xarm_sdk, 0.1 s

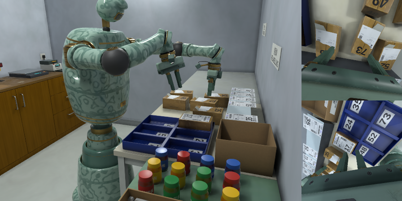R 482 -104 229, 26 7 -96, -74 -63 -24, 24. L 596 200 139, -7 1 -100, 2 100 1, 102. Base. Camera 745 -1067 475, -35 89 -30, 93 36 -2
right.set_servo_cartesian([481.6, -104.0, 228.9, -165.9, -6.5, -50.9])
right.set_gripper_position(184)
left.set_servo_cartesian([595.7, 200.2, 138.7, 179.7, -3.8, 179.1])
left.set_gripper_position(790)
base.move(0.0, 0.0, 0.0)

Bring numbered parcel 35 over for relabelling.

right.set_servo_cartesian([481.8, -103.9, 228.7, -166.0, -6.5, -50.9])
left.set_servo_cartesian([597.0, 167.4, 135.5, 179.7, -3.8, 179.1])
